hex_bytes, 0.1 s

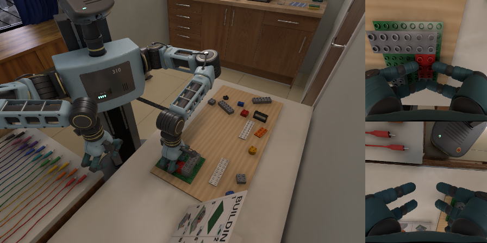R -271 575 403, 0 100 0, 46 0 89, 32, tips 19 -24 109, 19 24 109, -19 24 109, -19 -24 109. L -40 650 441, 2 100 0, -51 1 -86, 20, tips 19 17 107, 19 -20 107, -19 -6 105, -19 7 104. Base. Camera 1451, -1 69 72, 100 2 0

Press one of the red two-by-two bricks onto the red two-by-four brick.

800800800800800800B5D8008008008008008008008008008008008007FA7FF7DE800800800F43800800800800800800800800800800800800800800800
